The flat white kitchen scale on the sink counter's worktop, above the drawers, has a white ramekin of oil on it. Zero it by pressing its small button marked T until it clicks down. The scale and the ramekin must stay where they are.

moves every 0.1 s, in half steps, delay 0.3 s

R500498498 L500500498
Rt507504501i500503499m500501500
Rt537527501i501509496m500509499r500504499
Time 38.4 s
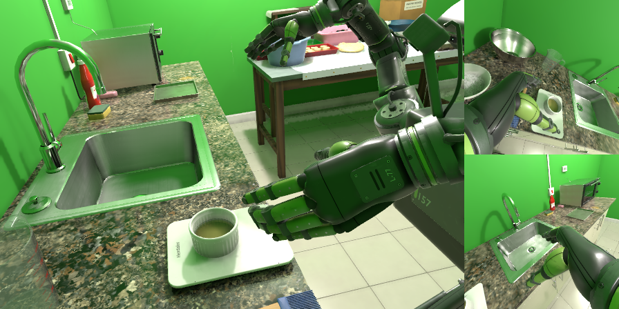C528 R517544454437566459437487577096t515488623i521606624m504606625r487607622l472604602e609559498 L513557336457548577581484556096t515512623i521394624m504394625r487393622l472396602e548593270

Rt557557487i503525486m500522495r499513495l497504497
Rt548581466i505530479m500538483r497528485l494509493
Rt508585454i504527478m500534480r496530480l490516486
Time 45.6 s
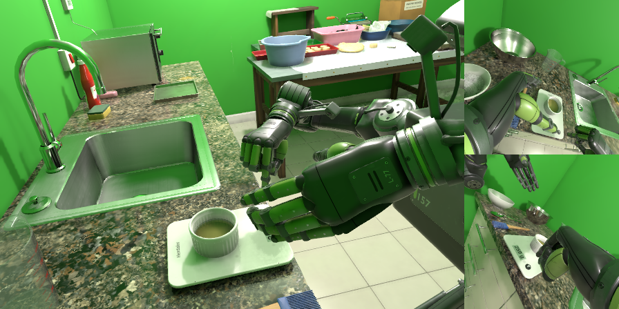C528 R509590388476585453448448432000t521544580i517548625m506543574r490540566l478538560e548601490 L513557336457548577581484556096t515512623i521394624m504394625r487393622l472396602e548593270

R524478520
R509492505
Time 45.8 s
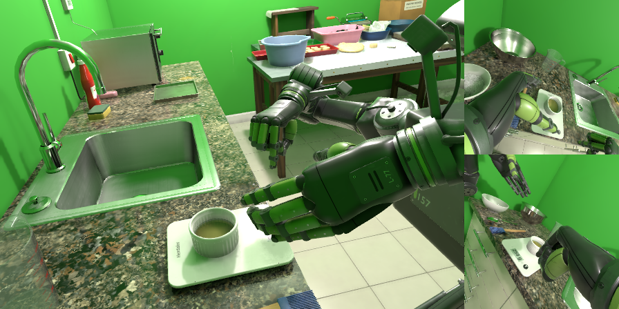C528 R514582394476585454440449438000t521544580i517548625m506543574r490540566l478538560e552596493 L513557336457548577581484556096t515512623i521394624m504394625r487393622l472396602e548593270

hold
hold
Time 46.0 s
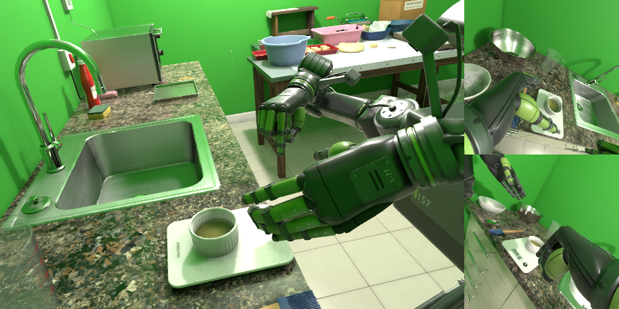C528 R518578397476585454437450441000t521544580i517548625m506543574r490540566l478538560e557591497 L513557336457548577581484556096t515512623i521394624m504394625r487393622l472396602e548593270

hold
hold
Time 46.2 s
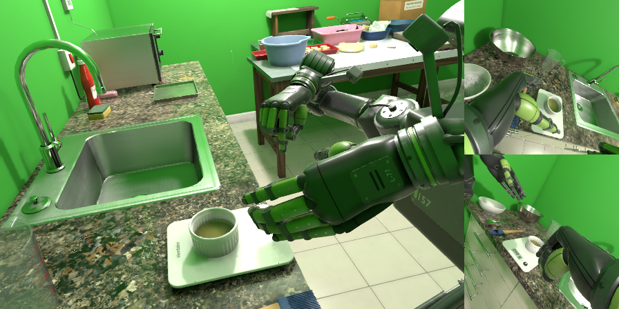C528 R518578398476585454437450441000t521544580i517548625m506543574r490540566l478538560e558590497 L513557336457548577581484556096t515512623i521394624m504394625r487393622l472396602e548593270

Rt500501502i500503501m500500501
Rt499498518i499517504m500501512r500499505l500500501
Rt497481538i500537504m499512532r499501524l501497514
Rt496458540i502545500m498541546r497527549l499511539
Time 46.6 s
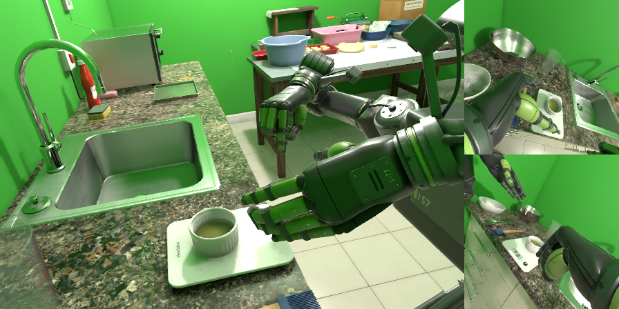C528 R518578398476585454437450441000t521544580i517548625m506543574r490540566l478538560e558590497 L513557336457548577581484556096t515512623i521394624m504394625r487393622l472396602e548593270

Rt496449523i505539496m499554536r496554548l495544545
Ri502522495m499542515r498562526l493563526
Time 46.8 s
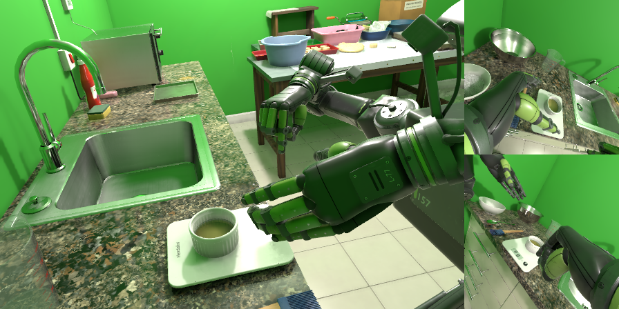C528 R518578398476585454437450441000t521544586i517554626m506543578r491540568l478538560e558590497 L513557336457548577581484556096t515512623i521394624m504394625r487393622l472396602e548593270

Rt499483497i502511497m500523501r500535505l497547504
Rt499494498m500512499r501516498l499525493
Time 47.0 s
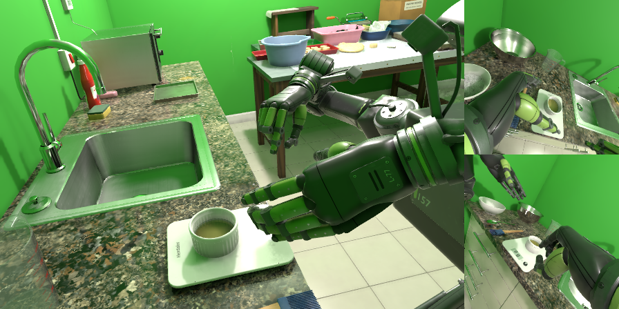C528 R518578398476585454437450441029t518526619i517583629m505557610r489543596l478536579e558590497 L513557336457548577581484556096t515512623i521394624m504394625r487393622l472396602e548593270

Rr500507499l500510495
Rr500505499
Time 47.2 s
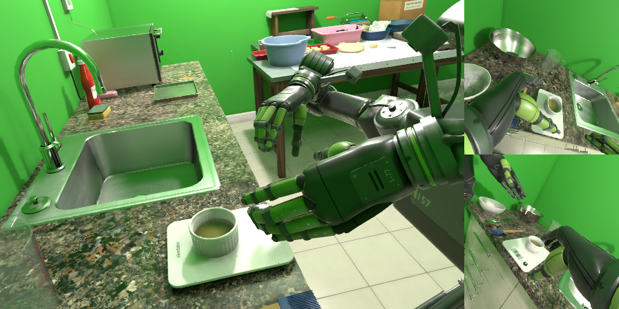C528 R518578398476586454437450441088t516494625i520601626m504594626r487589624l473579610e558590497 L513557336457548577581484556096t515512623i521394624m504394625r487393622l472396602e548593270

Rt500499500
hold
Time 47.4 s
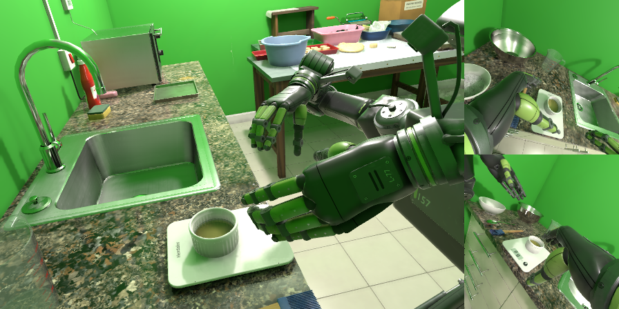C528 R518578398476585454437450441096t515489623i520604625m504603625r487602622l473599605e558590497 L513557336457548577581484556096t515512623i521394624m504394625r487393622l472396602e548593270

hold
hold
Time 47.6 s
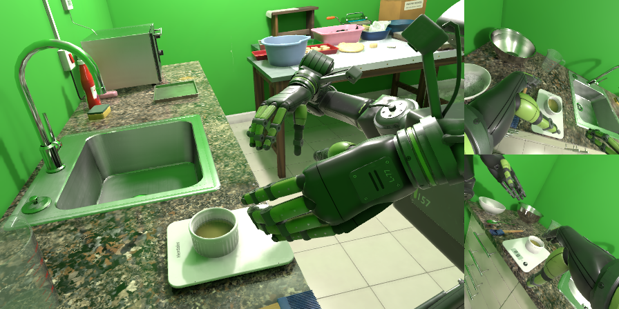C528 R518578398476585454437450441096t515488623i521606624m504606625r487606622l472602603e558590497 L513557336457548577581484556096t515512623i521394624m504394625r487393622l472396602e548593270

hold
hold
